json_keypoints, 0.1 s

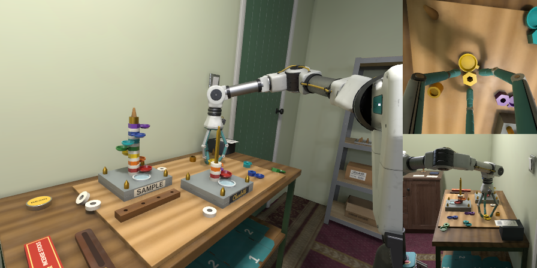R 606 -258 30, 0 -1 -100, -86 52 0, 46, tips 0 -30 200, 26 14 199, -26 15 199. Base. Camera 153 497 310, 55 -81 -18, -82 -57 7
{"arm": {"points": [605.4, -257.3, 149.7, 633.9, -275.0, 29.8, 577.2, -240.8, 29.6], "thumb": [0.0, -29.6, 199.6], "index": [25.6, 14.3, 199.2], "middle": [-25.6, 14.8, 199.0]}, "base": [0.0, 0.0, 0.000]}

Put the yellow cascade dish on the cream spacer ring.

{"arm": {"points": [605.1, -257.0, 146.1, 633.7, -274.7, 26.3, 576.9, -240.4, 26.0], "thumb": [0.0, -29.6, 199.7], "index": [25.8, 14.3, 199.2], "middle": [-25.7, 14.9, 199.0]}}
